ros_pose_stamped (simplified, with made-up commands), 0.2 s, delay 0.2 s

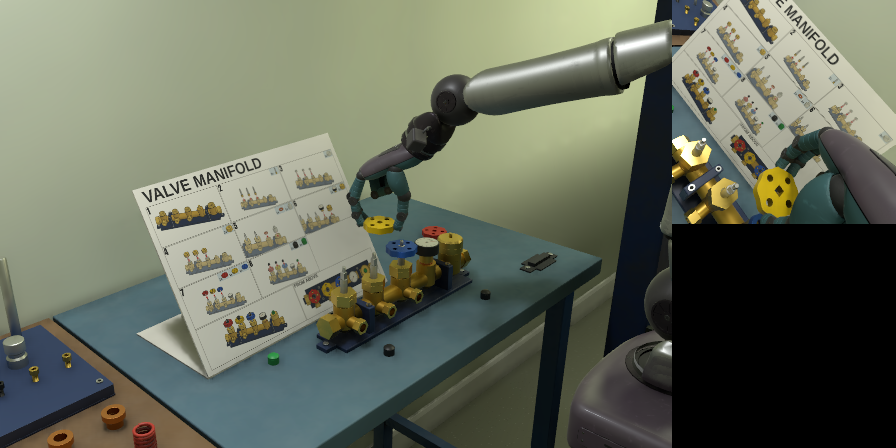R 519 126 175, 1 0 -100, 94 35 1, 47, tips 15 15 125, 24 77 125, 6 77 125, -10 42 56, -22 42 51. Base. Camera -217 966 632, 65 -65 -38, -71 -70 -1
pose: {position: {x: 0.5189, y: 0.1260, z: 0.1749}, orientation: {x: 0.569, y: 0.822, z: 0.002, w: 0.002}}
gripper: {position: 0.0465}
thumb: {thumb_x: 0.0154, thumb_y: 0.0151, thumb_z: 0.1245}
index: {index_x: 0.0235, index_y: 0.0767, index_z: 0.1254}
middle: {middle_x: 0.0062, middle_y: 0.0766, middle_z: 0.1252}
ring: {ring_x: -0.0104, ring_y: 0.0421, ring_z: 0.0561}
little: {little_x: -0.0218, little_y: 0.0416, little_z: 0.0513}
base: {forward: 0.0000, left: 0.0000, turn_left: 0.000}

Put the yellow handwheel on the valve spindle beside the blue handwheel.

pose: {position: {x: 0.5030, y: 0.1599, z: 0.1546}, orientation: {x: 0.560, y: 0.829, z: 0.001, w: -0.001}}
gripper: {position: 0.0320}
thumb: {thumb_x: 0.0163, thumb_y: 0.0305, thumb_z: 0.1224}
index: {index_x: 0.0228, index_y: 0.0693, index_z: 0.1245}
middle: {middle_x: 0.0061, middle_y: 0.0683, middle_z: 0.1234}
ring: {ring_x: -0.0106, ring_y: 0.0424, ring_z: 0.0558}
little: {little_x: -0.0213, little_y: 0.0411, little_z: 0.0517}
